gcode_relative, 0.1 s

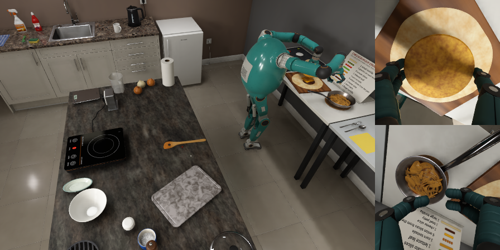R 409 -377 1051, 20 -6 -98, -61 77 -17, 26, tips 0 -22 129, 12 21 131, -12 21 131. L 409 -55 945, 0 0 -100, 65 -76 0, 120, tips 0 74 145, 12 -63 147, -12 -64 148. Base. Camera -1049 -1829 2151, 11 71 -69, 99 -16 0

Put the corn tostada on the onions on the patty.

T1 G91 G1 X0.0 Y0.0 Z0.0 A0.0 B0.0 C0.0 S25.9
T2 G91 G1 X-3.9 Y-10.1 Z-0.9 A-0.1 B0.1 C0.6 S105.7
